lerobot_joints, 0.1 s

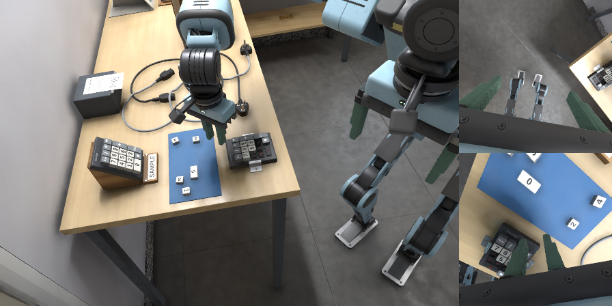R joints -22 120 43 109 102 -70 27, 482 -366 62, -1 1 -100, 22 -98 -1, 26. L joints 150 15 -88 96 -63 96 -97, 432 13 271, 0 0 -100, 0 -100 0, 110. Torso joints 327. Base. Camera 787 105 663, -37 -52 -77, -73 68 -10
{"right_j1.pos": -22.4, "right_j2.pos": 119.9, "right_j3.pos": 42.9, "right_j4.pos": 108.8, "right_j5.pos": 102.1, "right_j6.pos": -70.3, "right_j7.pos": 26.7, "right_grip.pos": 24, "left_j1.pos": 149.7, "left_j2.pos": 15.4, "left_j3.pos": -87.6, "left_j4.pos": 96.4, "left_j5.pos": -62.6, "left_j6.pos": 96.2, "left_j7.pos": -96.9, "left_grip.pos": 100, "t1.pos": 327.3, "forward.pos": 0.0, "left.pos": 0.0, "turn_left.pos": 0.0}

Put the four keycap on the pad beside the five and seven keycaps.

{"right_j1.pos": -23.8, "right_j2.pos": 118.6, "right_j3.pos": 43.6, "right_j4.pos": 101.7, "right_j5.pos": 102.9, "right_j6.pos": -71.8, "right_j7.pos": -2.5, "right_grip.pos": 24, "left_j1.pos": 149.7, "left_j2.pos": 15.4, "left_j3.pos": -87.6, "left_j4.pos": 96.4, "left_j5.pos": -62.6, "left_j6.pos": 96.2, "left_j7.pos": -96.9, "left_grip.pos": 100, "t1.pos": 327.3, "forward.pos": -0.1, "left.pos": -0.1, "turn_left.pos": 0.0}
